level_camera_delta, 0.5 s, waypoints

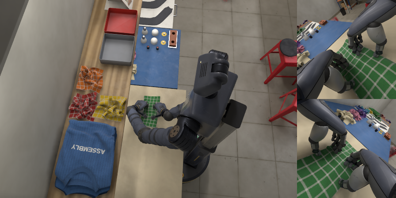R 81 1767 655, -17 99 1, -28 -6 96, 41, tips 14 20 124, 21 75 125, 4 75 125, -12 75 121, -27 78 109. L -5 1767 667, 16 99 -3, -48 5 -88, 42, tips 16 -18 124, 21 -75 125, 4 -75 125, -13 -75 122, -28 -77 109. Base. Camera 1784, 1 92 39, 100 -1 0

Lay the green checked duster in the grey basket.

R501503501502500500465t502524494i500486498m500491499r500491500l500490500 L501504499502500498464t501474495i499515497m500508498r500509500l500507500 B500500500
